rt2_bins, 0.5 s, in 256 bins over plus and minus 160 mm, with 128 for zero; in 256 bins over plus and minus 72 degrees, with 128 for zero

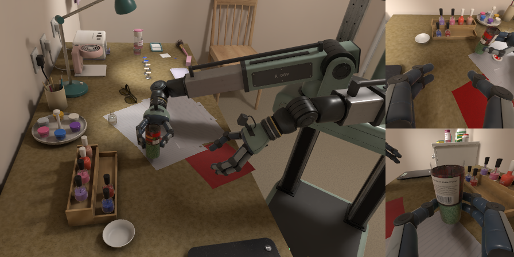R 538 -534 66, 81 54 -22, 56 -83 0, 39, tips 0 -28 145, 12 28 146, -12 28 146. L 547 -308 137, 48 -62 -62, -79 -62 0, 64, tips 0 43 146, 12 -38 146, -12 -38 146. Camera 1099 -67 656, -70 -41 -58, -55 83 8

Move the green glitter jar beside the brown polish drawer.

0 130 131 116 129 128 129 207 128 128 128 128 128 128 128 128 128 120 78 110 110 115 106 109 128 128 127 128 127 128 128 127 128
